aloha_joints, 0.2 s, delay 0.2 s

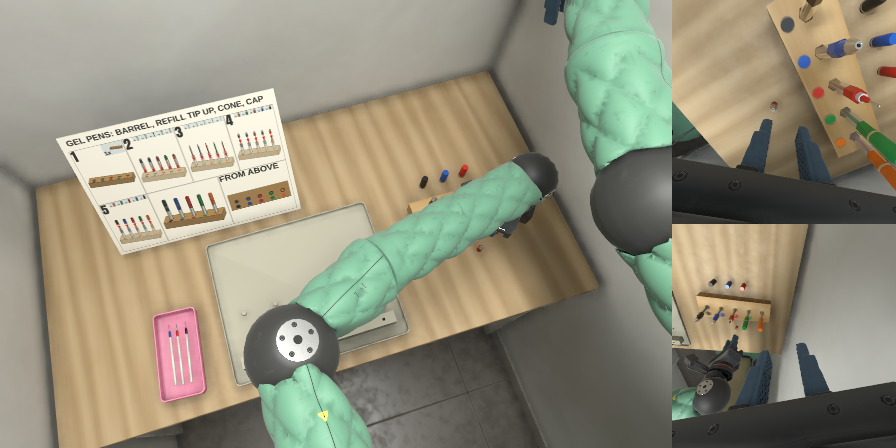R joints 108 -13 114 46 51 101 -46, 993 -385 413, -30 -8 -95, 28 -96 -1, 30. L joints 89 4 -104 82 90 -76 122, 760 -226 115, 1 0 -100, 69 -73 0, 28. Torso joints 722. Base. Camera 534 220 1068, 34 -14 -93, -38 -92 0
[1.551, 0.067, -1.811, 1.436, 1.566, -1.324, 2.129, 0.26, 1.882, -0.225, 1.992, 0.799, 0.897, 1.757, -0.804, 0.27, 0.722, 0.000, 0.000, 0.000]

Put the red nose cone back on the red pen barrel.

[1.501, 0.073, -1.843, 1.453, 1.519, -1.287, 2.317, 0.26, 1.882, -0.226, 1.992, 0.801, 0.898, 1.756, -0.804, 0.27, 0.723, 0.000, 0.000, 0.000]
